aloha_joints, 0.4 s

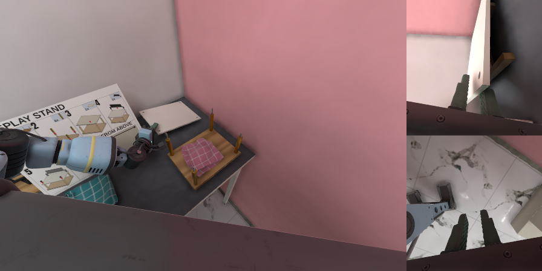R joints 31 47 -105 87 3 -38 99, 64 -316 502, 0 -1 -100, -1 -100 1, 22. L joints 88 50 -118 97 -33 -58 29, 597 311 868, 97 1 -22, -22 17 -96, 18. Torso joints 473. Base. Head 8 50. Camera 144 11 1389, 64 9 -77, 14 -99 0
[1.533, 0.875, -2.068, 1.696, -0.578, -1.018, 0.515, 0.17, 0.535, 0.828, -1.839, 1.511, 0.049, -0.667, 1.723, 0.20, 0.473, 0.000, 0.000, 0.000, 0.139, 0.872]

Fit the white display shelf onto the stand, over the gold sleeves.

[1.534, 0.874, -2.068, 1.693, -0.578, -1.015, 0.513, 0.00, 0.536, 0.828, -1.839, 1.511, 0.050, -0.667, 1.723, 0.20, 0.473, 0.000, 0.000, 0.000, 0.139, 0.870]
